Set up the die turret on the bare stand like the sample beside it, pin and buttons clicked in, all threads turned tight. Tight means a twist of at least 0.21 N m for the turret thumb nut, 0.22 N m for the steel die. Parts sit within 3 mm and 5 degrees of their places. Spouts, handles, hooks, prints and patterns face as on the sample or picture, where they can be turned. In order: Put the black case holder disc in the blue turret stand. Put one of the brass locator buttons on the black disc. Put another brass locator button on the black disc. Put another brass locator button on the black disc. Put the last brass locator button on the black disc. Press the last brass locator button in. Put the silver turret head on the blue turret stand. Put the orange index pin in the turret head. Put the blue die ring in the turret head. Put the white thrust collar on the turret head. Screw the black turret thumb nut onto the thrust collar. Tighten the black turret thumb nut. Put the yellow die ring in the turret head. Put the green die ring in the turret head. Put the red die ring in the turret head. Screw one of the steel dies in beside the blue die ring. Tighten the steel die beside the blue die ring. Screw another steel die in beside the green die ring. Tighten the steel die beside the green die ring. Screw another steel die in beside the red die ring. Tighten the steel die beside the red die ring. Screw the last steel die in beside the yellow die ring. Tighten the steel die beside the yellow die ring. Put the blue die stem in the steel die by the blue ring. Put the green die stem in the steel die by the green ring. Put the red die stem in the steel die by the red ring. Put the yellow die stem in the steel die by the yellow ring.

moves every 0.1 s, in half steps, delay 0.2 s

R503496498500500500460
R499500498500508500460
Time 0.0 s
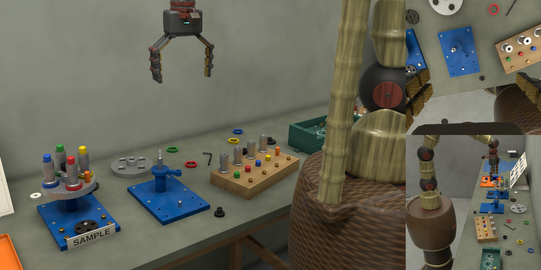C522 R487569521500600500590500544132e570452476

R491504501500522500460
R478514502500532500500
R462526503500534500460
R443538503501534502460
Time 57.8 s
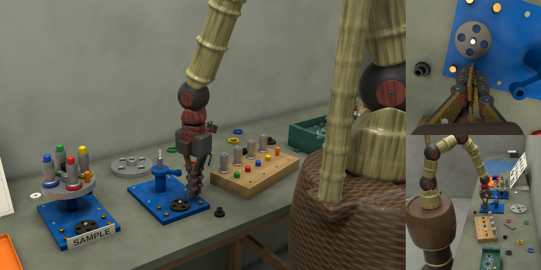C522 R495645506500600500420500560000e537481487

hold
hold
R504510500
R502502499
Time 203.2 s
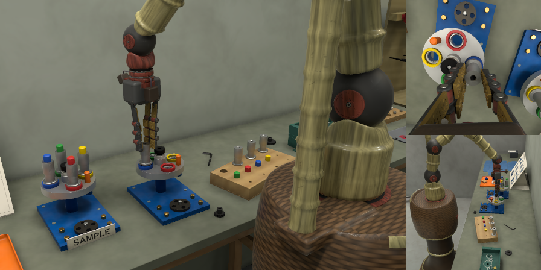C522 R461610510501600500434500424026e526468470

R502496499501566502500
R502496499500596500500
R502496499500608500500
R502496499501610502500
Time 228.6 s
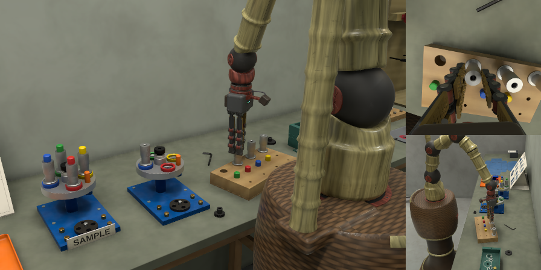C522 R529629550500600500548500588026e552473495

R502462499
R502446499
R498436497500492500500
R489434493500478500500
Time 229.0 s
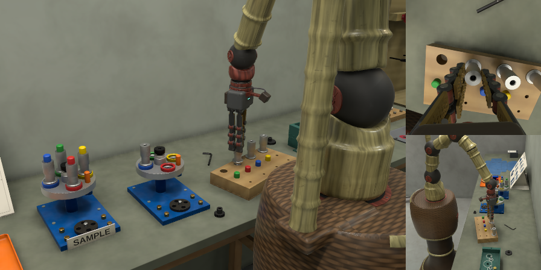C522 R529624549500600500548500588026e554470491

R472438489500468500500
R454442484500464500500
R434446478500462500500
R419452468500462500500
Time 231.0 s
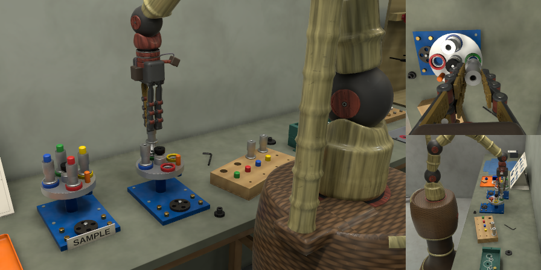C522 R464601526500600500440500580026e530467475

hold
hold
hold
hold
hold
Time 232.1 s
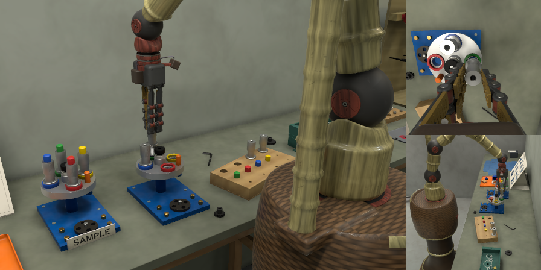C522 R464604526500600500441500581026e529468476

R504518500
R503526501
R503522501
R503510501
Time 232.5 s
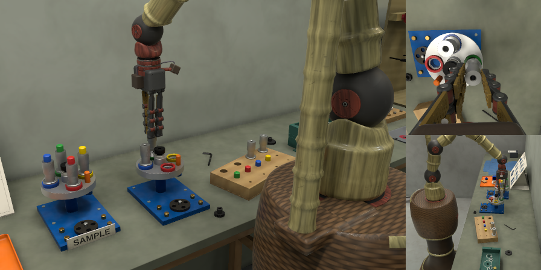C522 R464608526500600500441500581026e527470477

hold
hold
R503500501500542500500
R503500501500586500500
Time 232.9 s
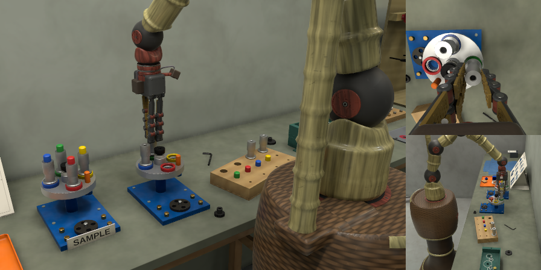C522 R464610526500600500441500581026e526471478

R504500500500606500500
R503500498501608502500
R503498498501608502500
R503498498500608500500
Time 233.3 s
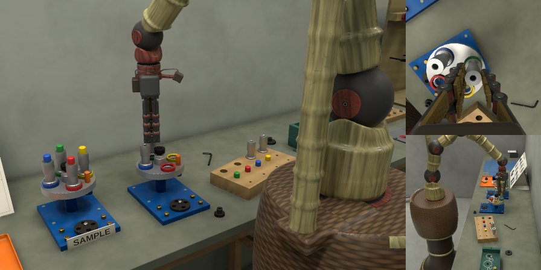C522 R464610526500600500495500600026e526471478

R503498498500608500500
R503498498500606500500
R503498498500606500500
R503498498500606500500
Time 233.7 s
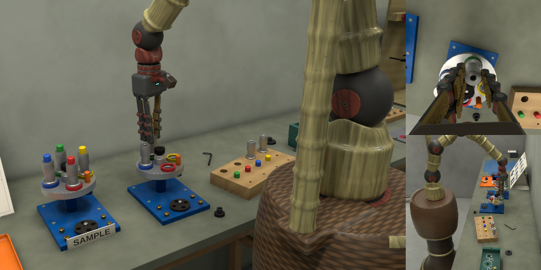C522 R464610526500600500567500574026e526471478

R502498496500606500500
R502498496500606500500
R502498496500606500500
R502498496500606500500
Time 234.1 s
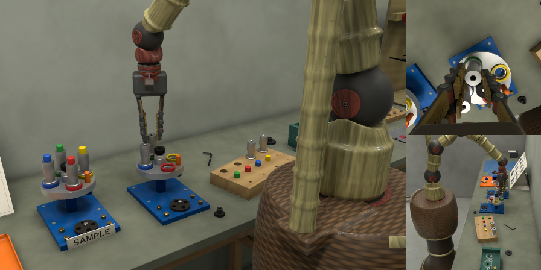C522 R464610526500600499600500496026e526471478

R501498497500606500500
R501498497500608500500
R501498497500608500500
R501498497500606500500
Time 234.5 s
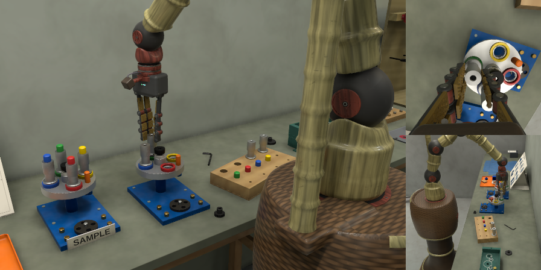C522 R464610526500600500568500427026e526471478

R501498497500606500500
R501496497500606500500
R501496497500606500500
R502496499501600502500
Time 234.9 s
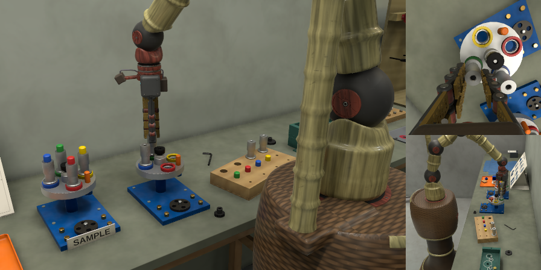C522 R464610526500600500497500400026e526471478

R502496499501564502500
hold
hold
R502496499500500500500
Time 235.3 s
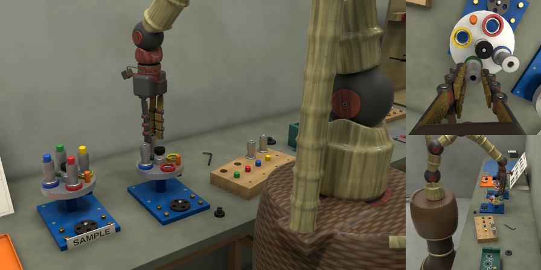C522 R464610526500600500452500412026e526471478

hold
hold
R502498499500498500510
hold
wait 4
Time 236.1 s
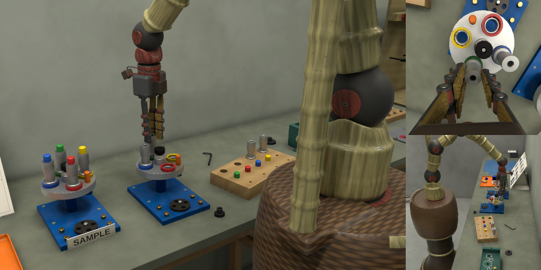C522 R464610526500600500452500412032e526471478

R504496500500494500500
R504496500500456500500
R502496499500416500500
R502496499500396500500
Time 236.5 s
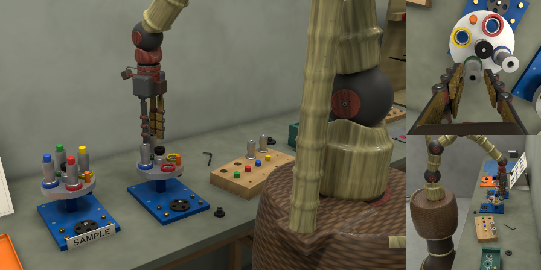C522 R464610526501600500463500407036e526471478

R503496501500392500500
R504496500498392501500
R504496500498392501500
R504496500500390500500
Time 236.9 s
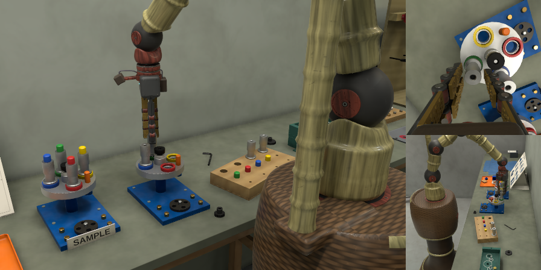C522 R464610526501600500539499408036e526471478

R504496500500390500500
R502496499500392500500
R503496501500392500500
R503498501500392500500
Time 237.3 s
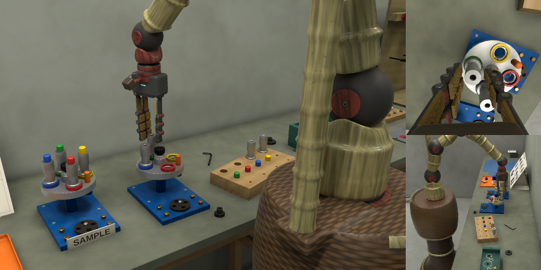C522 R464610526501600500593499464036e526471478

R504498500500392500500
R503496498500392500500
R502496499500392500500
R503496501500392500500
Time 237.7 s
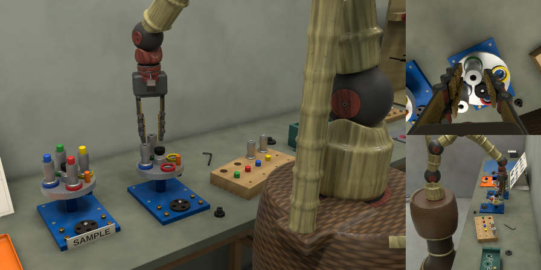C522 R464610526500600500591500541036e526471478

R503496501500390500500
R503496501500390500500
R503496501500392500500
R503496501500392500500
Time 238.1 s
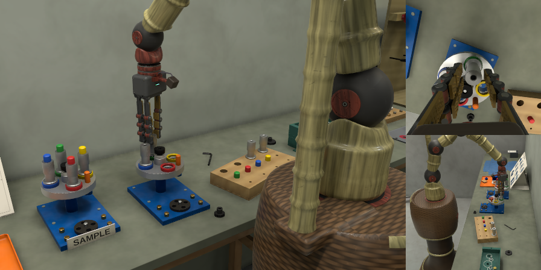C522 R464610526500600500543500590036e526471478

R502496499500392500500
R502498499500392500500
R502498499500392500500
R502496499500392500500
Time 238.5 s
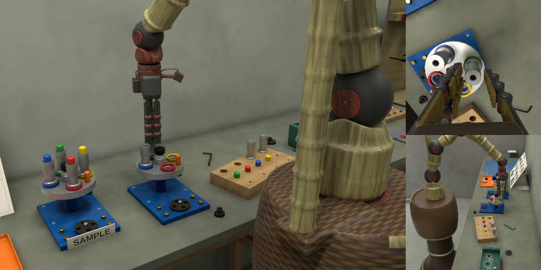C522 R464610526500600500457500590036e526471478

R503496498500392500500
R503496498500390500500
R504496500500390500500
R503496501500392500500
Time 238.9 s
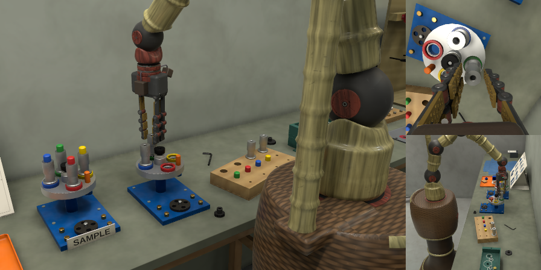C522 R464610526500600500405500533036e526471478

R502496499500392500500
R502496499500392500500
R503496498500398500500
R503496498500436500500
